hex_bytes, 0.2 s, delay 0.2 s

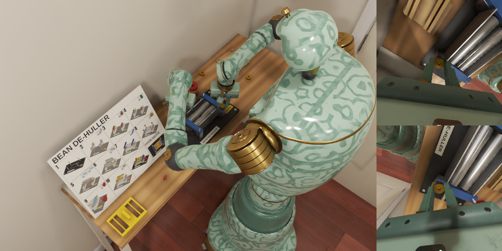R 148 1199 900, 0 100 0, -100 0 6, 24. L -26 1200 853, 0 100 0, 96 0 -27, 24. Base. Camera 1286, 0 83 55, 100 0 0

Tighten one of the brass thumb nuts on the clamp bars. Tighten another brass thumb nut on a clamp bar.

7FE7FA8087FA7F6CA0DEE8008008007FD7FECA6DEE800800800
